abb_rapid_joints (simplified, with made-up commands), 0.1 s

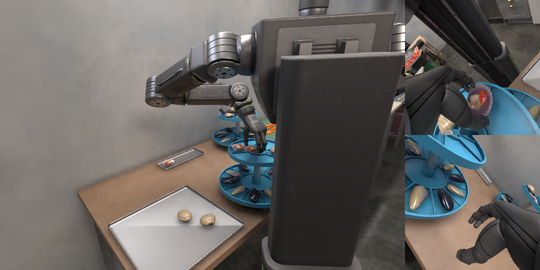R joints 71 55 -120 121 -148 25 -149, 353 -118 132, 0 0 -100, 43 90 0, 49, tips 13 9 104, 20 70 105, 5 70 105, -8 34 55, -18 33 50. L joints 54 55 -90 142 88 -69 -64, 182 109 231, -1 0 -100, 82 58 -1, 53, tips 13 -6 105, 20 -72 105, 5 -73 105, -8 -35 52, -18 -34 47. Torso joints 908. Base. Camera -565 217 566, 93 9 -35, 8 -100 -5
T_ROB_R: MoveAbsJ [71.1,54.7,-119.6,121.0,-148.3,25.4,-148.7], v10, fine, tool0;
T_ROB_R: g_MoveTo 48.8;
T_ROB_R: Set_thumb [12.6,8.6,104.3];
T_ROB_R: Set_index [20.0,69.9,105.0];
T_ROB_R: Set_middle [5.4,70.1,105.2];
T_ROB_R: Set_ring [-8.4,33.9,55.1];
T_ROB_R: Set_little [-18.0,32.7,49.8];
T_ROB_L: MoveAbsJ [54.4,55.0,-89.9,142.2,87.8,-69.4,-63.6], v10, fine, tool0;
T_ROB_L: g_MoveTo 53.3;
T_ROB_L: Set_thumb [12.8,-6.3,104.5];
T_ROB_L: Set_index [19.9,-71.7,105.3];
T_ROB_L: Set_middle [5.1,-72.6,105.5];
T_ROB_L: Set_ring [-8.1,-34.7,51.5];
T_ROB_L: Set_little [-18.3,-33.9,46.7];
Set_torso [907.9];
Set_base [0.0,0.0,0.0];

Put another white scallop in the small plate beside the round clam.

T_ROB_R: MoveAbsJ [70.8,54.8,-119.4,121.0,-148.6,25.4,-148.6], v20, fine, tool0;
T_ROB_R: g_MoveTo 49.1;
T_ROB_R: Set_thumb [12.8,8.7,104.2];
T_ROB_R: Set_index [20.0,70.1,105.0];
T_ROB_R: Set_middle [5.4,70.3,105.2];
T_ROB_R: Set_ring [-8.4,33.8,55.2];
T_ROB_R: Set_little [-17.8,32.7,49.9];
T_ROB_L: MoveAbsJ [57.3,42.3,-96.2,137.7,85.8,-69.7,-63.0], v600, fine, tool0;
T_ROB_L: g_MoveTo 38.5;
T_ROB_L: Set_thumb [12.8,-9.2,104.6];
T_ROB_L: Set_index [19.8,-69.9,105.3];
T_ROB_L: Set_middle [5.2,-70.7,105.4];
T_ROB_L: Set_ring [-8.2,-34.8,51.4];
T_ROB_L: Set_little [-18.1,-33.9,46.7];
Set_torso [908.9];
